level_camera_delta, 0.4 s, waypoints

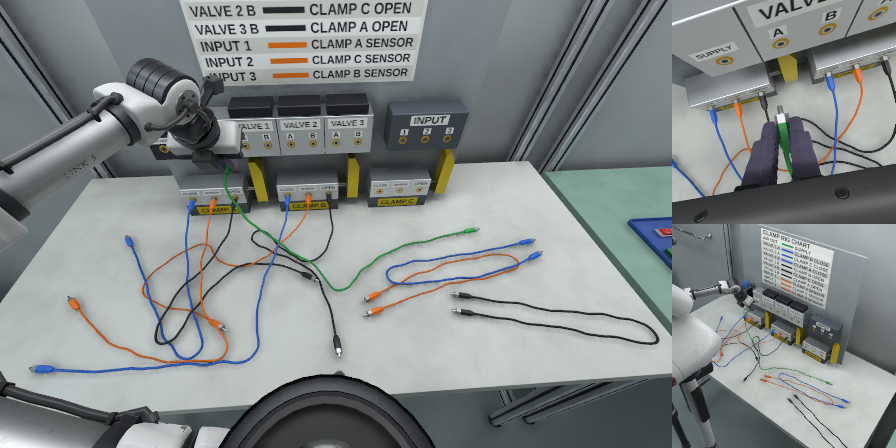R -216 368 493, 1 87 50, 100 -1 1, 12. Base. Head -4 48. Camera 604, 0 74 67, 100 0 0

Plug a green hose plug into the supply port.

R452507544500493501488 B500500500
